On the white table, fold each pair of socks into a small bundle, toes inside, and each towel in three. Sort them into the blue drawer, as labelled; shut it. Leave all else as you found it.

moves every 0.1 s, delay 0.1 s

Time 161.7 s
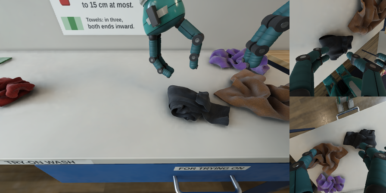C540 R562519295500600500405500530110t500436646i512563647m488563647e626458259 L524532317546585474574448458042t500530646i512472647m488472647e436483288 E500540

R486508499500506500500 L498510501t500495500i500506500m500505500
R487509501500505500500 L500510500t500495500i500506500m500505500
R488509504500505500500 L500511500t500495500i500506500m500505500
R488509505500505500500 L500512500t500495500i500506500m500505500
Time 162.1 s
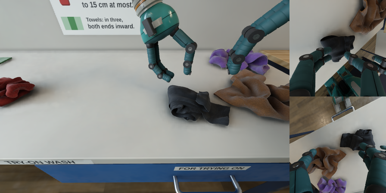C540 R556523295501600500408501539110t500436646i512563647m488563647e623461264 L524536317547584473573446458029t500524646i512479647m488478647e436485287 E500540

R488509505500504500500 L500513499t500495500i500506500m500505500
R490509506500504500500 L500513500t500495500i500506500m500505500
R491509506500504500500 L500512500t500495500i500506500m500505500
R491509506500503500500 L500511500t500495500i500506500m500506500
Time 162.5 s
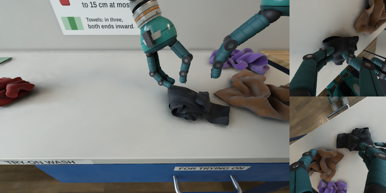C540 R551527298501600499410501544110t500436646i512563647m488563647e619464268 L524542317547584473573446458017t500518646i512485647m488484647e437488286 E500540

R492508507500503500500 L500511500t500495500m500506500
R492507507500503501500 L500511500t500495500m500505500
R492507507500503501500 L500510500t500497499i500503499m500502499
R493507507501502500500 L500509500t500492497i500507498m500506498
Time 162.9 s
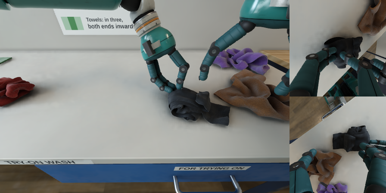C540 R548530301500600499412501548110t500436646i512563647m488563647e615467271 L524546317547584473573446458007t500513645i512490647m488489647e438490285 E500540

L500506499t500498499i500502499m500502499
R499501501 Lt500495499i500504499m500504499
R500500500 L500500500t500496499i500503499m500504499
Lt500497499i500502499m500503499
